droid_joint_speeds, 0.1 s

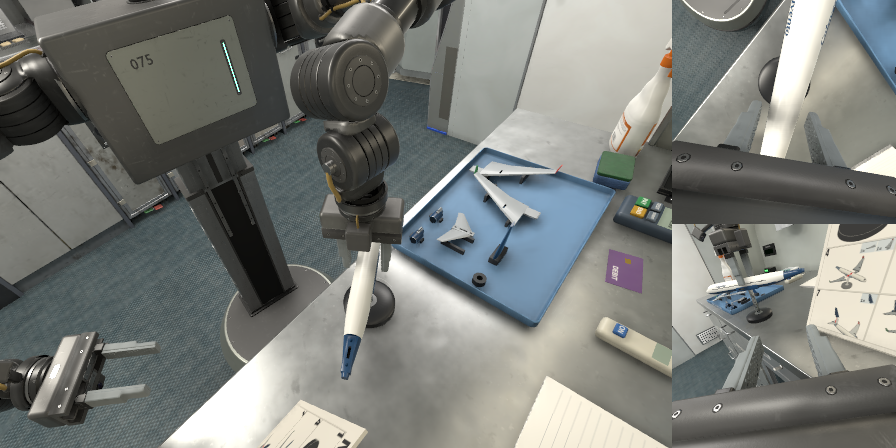R joints 75 75 -124 115 26 25 -118, 463 -276 113, 47 88 -11, 88 -47 0, 50. L joints 110 8 -112 94 -69 18 128, 528 74 134, 0 0 -100, 73 68 -1, 50. Torso joints 803. Base. Camera 807 -120 574, -61 33 -72, 57 81 -11

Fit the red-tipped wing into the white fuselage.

[0.00, -0.01, 0.00, 0.00, 0.00, -0.01, 0.00, 0.55, 0.24, 0.32, -0.08, 0.29, 0.03, 0.13, 0.28, 0.54, 0.001, 0.000, 0.000, 0.00]
